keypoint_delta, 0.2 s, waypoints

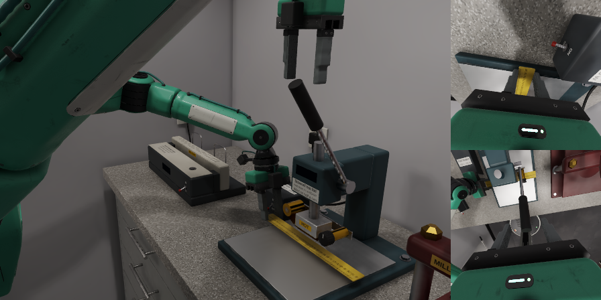R 134 69 641, -1 100 0, 49 0 -87, 66. L 122 459 885, 12 97 -19, 87 -1 50, 33. Camera 493, 0 30 95, 100 0 0

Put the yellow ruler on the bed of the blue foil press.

R499502501500500499501500500 L501500502474501484530501516
